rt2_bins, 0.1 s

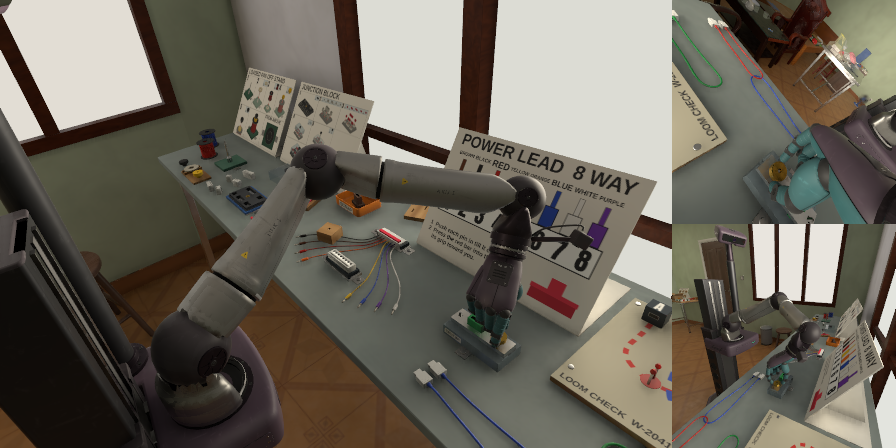R 528 -184 57, 1 1 -100, -91 -42 -1, 18, tips 16 24 124, 15 70 126, 7 45 63, -10 43 56, -22 42 51. Base. Camera 69 -522 650, 38 75 -53, 85 -52 -12

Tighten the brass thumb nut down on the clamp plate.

0 128 128 128 128 128 170 208 128 127 129 128 128 128 128 128 130 128 128 128 128 128 128 128 128 128
